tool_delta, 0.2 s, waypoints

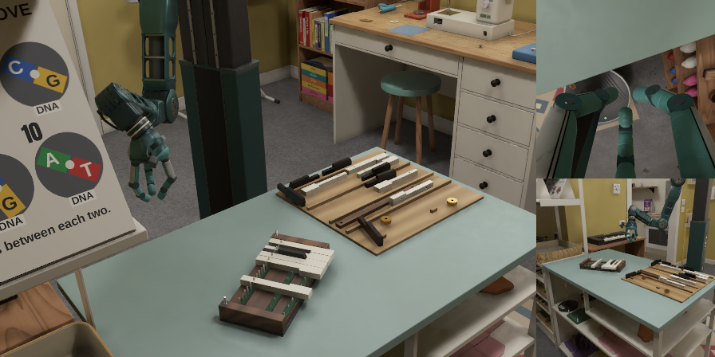R -322 722 1307, -3 100 -5, -98 -2 21, 22, tips 0 -20 152, 17 10 152, -16 9 152. Base. Camera 836, -3 47 88, 100 6 0

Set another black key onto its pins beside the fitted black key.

R500500500t500500500i501500500m499500500 B502500513
